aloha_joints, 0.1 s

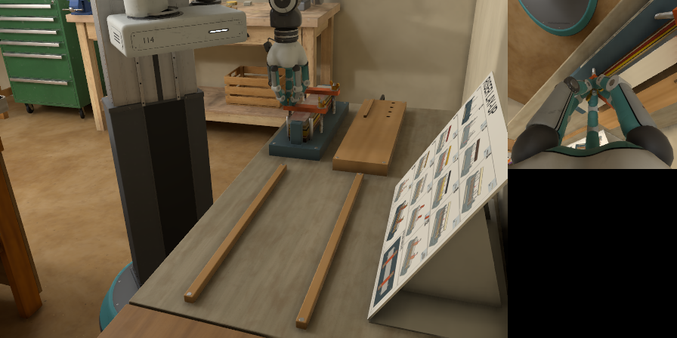R joints -49 24 137 -1 18 13, 290 263 85, 1 0 -100, 80 60 1, 13, tips 0 -8 146, 10 -3 146, 12 12 146, -10 16 146, -10 -3 147. Torso joints 815. Camera 1382 -328 491, -82 37 -44, 43 90 -5
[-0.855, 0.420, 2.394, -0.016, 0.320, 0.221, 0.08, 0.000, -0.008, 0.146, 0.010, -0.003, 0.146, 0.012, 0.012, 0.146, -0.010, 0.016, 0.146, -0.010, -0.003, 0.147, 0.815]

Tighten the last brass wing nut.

[-0.852, 0.420, 2.391, -0.002, 0.325, 0.248, 0.00, 0.000, 0.004, 0.138, -0.007, 0.002, 0.134, -0.003, 0.001, 0.136, 0.000, -0.001, 0.135, 0.012, 0.003, 0.133, 0.815]
